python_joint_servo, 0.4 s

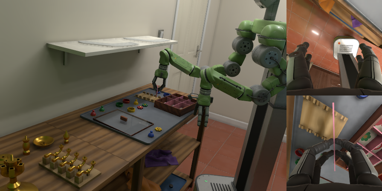R joints 0 13 45 56 126 140 -52, 603 -199 102, 11 -1 -99, -99 3 -11, 0, tips 18 -7 146, 18 7 146, -18 7 146, -18 -7 146. L joints 4 -55 89 78 121 146 -153, 363 218 86, 0 0 -100, 0 -100 0, 126, tips 18 74 147, 18 -74 147, -18 -74 147, -18 74 147. Torso joints 708. Base. Camera 688 1586 657, 1 -95 -33, -99 -4 11
right.servo_j([-0.002, 0.235, 0.793, 0.985, 2.193, 2.438, -0.913])
right.gripper.move(0.000)
right.move_thumb(0.018, -0.007, 0.146)
right.move_index(0.018, 0.007, 0.146)
right.move_middle(-0.018, 0.007, 0.146)
right.move_ring(-0.018, -0.007, 0.146)
left.servo_j([0.071, -0.964, 1.554, 1.361, 2.120, 2.546, -2.663])
left.gripper.move(0.126)
left.move_thumb(0.018, 0.074, 0.147)
left.move_index(0.018, -0.074, 0.147)
left.move_middle(-0.018, -0.074, 0.147)
left.move_ring(-0.018, 0.074, 0.147)
torso.move(0.708)
base.move(0.000, 0.000, 0.000)

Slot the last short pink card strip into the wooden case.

right.servo_j([-0.072, 0.150, 0.965, 0.863, 2.089, 2.582, -1.244])
right.move_thumb(0.018, 0.005, 0.140)
right.move_index(0.018, -0.011, 0.137)
right.move_middle(-0.018, -0.011, 0.137)
right.move_ring(-0.018, 0.011, 0.137)
left.servo_j([0.071, -0.965, 1.554, 1.363, 2.120, 2.546, -2.663])
